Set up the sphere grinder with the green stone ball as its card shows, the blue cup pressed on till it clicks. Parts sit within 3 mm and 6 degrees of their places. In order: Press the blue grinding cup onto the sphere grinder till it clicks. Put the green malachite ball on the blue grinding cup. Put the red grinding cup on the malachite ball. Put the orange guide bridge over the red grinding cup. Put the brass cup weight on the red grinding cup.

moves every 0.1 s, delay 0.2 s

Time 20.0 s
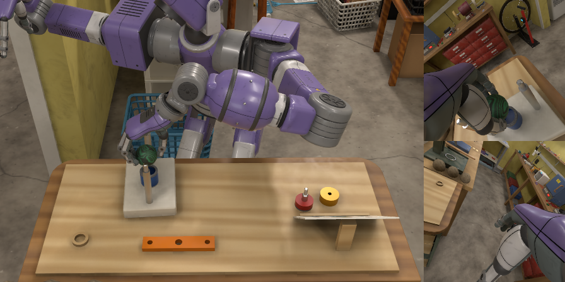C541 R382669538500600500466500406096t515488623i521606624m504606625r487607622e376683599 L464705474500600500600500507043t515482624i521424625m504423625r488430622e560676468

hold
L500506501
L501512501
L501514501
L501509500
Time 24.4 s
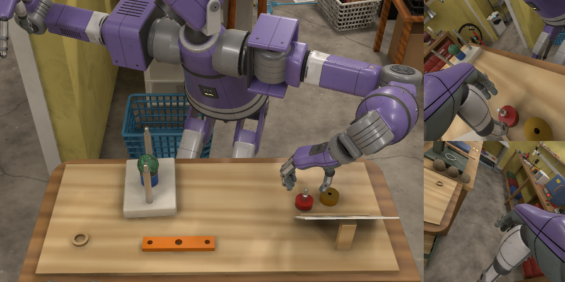C541 R382669538500600500466500406096t515488623i521606624m504606625r487607622e376683599 L555718462500600500592500461054t515488624i521419625m504419625r488418622e612685510

L501523500t500498500i500502500m500501500r500503500
L500517500t500490499i500506500m500504500
L500508500t500499500i500501500m500501500
Lt500491499i500505499m500504499
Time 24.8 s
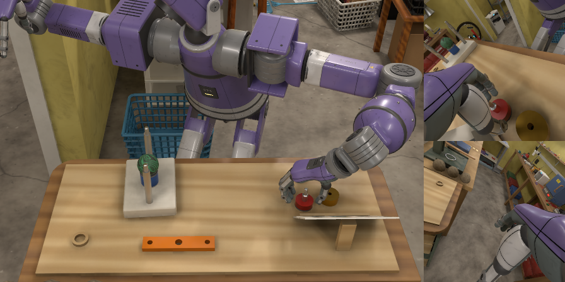C541 R382669538500600500466500406096t515488623i521606624m504606625r487607622e376683599 L555728462500600500592500461047t515484624i521422625m504421625r488421622e613685511

Lt500503500i500499500m500501500
Lt500502500i500502500m500502500r500503500
Li500499500m500504500r500505500
Lr500505500
Li500499500m500505500r500506500
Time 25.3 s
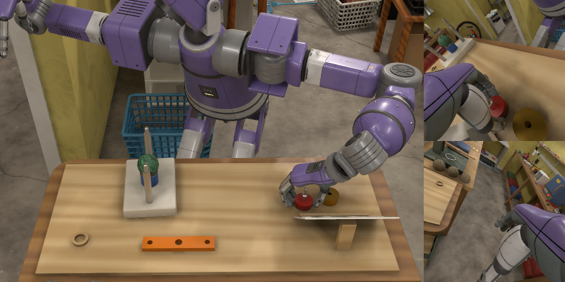C541 R382669538500600500466500406096t515488623i521606624m504606625r487607622e376683599 L555730462500600500592500461040t515480624i521425625m504425625r488424622e613686511

Lm500499500r500503500
Lt500491499i500505500m500501500
Lt501482497i499509499m500504499
Lt502478495i499512498m500506498
